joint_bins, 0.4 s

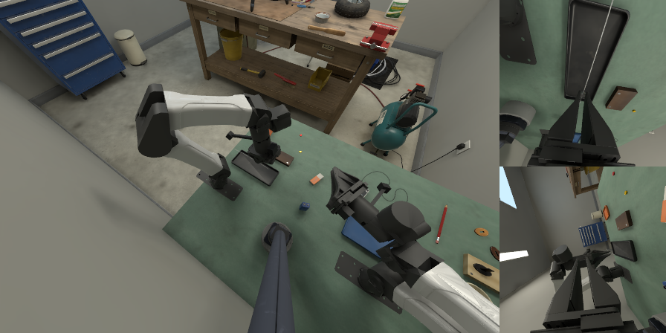R joints 57 -50 169 -22 80 -88, 238 -47 180, 38 92 -11, -9 -8 -99, 13. L joints 34 -26 134 63 77 -57, 197 204 72, -1 -27 -96, 100 -3 0, 9. Camera -105 37 628, 41 28 -87, 56 -83 0

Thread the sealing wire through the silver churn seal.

128 128 128 128 128 128 44 125 120 145 119 128 125 15
